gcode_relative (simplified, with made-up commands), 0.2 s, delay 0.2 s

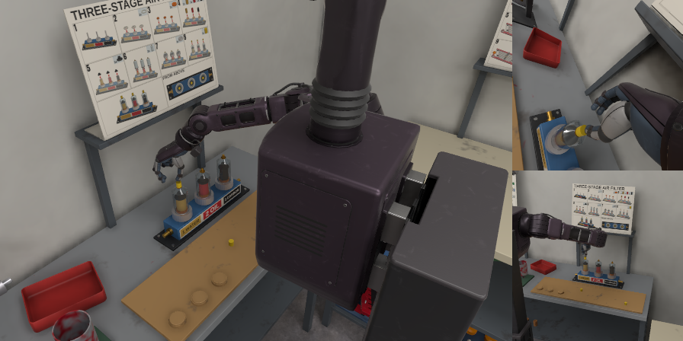R 572 -230 192, 0 0 -100, 86 51 0, 26, tips 12 20 104, 20 59 106, 5 59 105, -8 34 55, -18 33 50. Base. Camera -91 410 852, 42 -70 -58, -85 -53 2

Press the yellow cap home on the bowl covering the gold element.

G91 G1 X0.2 Y0.0 Z5.9 A0.0 B0.0 C0.0 S26.0
